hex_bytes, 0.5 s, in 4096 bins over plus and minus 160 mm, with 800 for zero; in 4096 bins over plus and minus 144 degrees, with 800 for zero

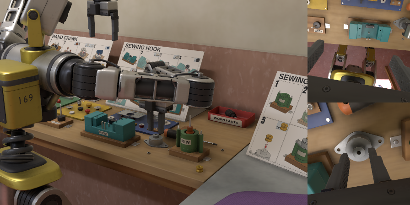R 6 548 1395, 0 100 0, 82 0 -57, 32. L -181 241 1524, 0 100 0, 75 0 -67, 110. Base. Camera 608, 0 31 95, 100 0 0

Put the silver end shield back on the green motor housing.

7F68048FA800800800B4C800800800800800800000800800800
